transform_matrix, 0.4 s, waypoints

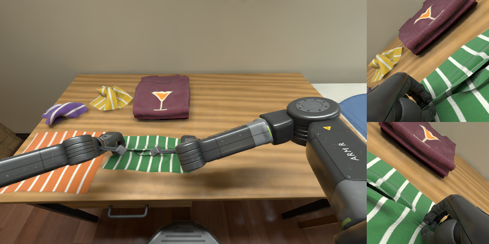R 420 -8 815, 0 0 -100, 100 -6 0, 1, tips 16 45 121, 21 59 126, 4 63 124, -13 57 122, -27 59 109. L 436 264 816, 2 0 -100, -100 6 -2, 0, tips 17 -42 122, 21 -57 126, 3 -56 125, -13 -50 122, -27 -52 109. Base. Head 0 46. Camera 120 1 1373, 65 0 -76, 0 -100 0
right matrix: 0.057 0.998 0.003 0.420 0.998 -0.057 0.004 -0.008 0.004 0.003 -1.000 0.815; gripper: 0.001; thumb: 0.016 0.045 0.121; index: 0.021 0.059 0.126; middle: 0.004 0.063 0.124; ring: -0.013 0.057 0.122; little: -0.027 0.059 0.109
left matrix: -0.059 -0.998 0.016 0.436 -0.998 0.059 0.002 0.264 -0.003 -0.015 -1.000 0.816; gripper: 0.000; thumb: 0.017 -0.042 0.122; index: 0.021 -0.057 0.126; middle: 0.003 -0.056 0.125; ring: -0.013 -0.050 0.122; little: -0.027 -0.052 0.109
base: 0.000 0.000 0.000
head: 0.000 0.799

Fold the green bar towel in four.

right matrix: 0.057 0.998 0.008 0.419 0.998 -0.057 0.002 -0.009 0.002 0.008 -1.000 0.839; gripper: 0.000; thumb: 0.017 0.057 0.116; index: 0.020 0.046 0.121; middle: 0.005 0.058 0.123; ring: -0.013 0.055 0.122; little: -0.027 0.057 0.109
left matrix: -0.058 -0.998 0.010 0.435 -0.998 0.058 0.003 0.265 -0.004 -0.010 -1.000 0.837; thumb: 0.017 -0.057 0.116; index: 0.020 -0.043 0.121; middle: 0.004 -0.051 0.123
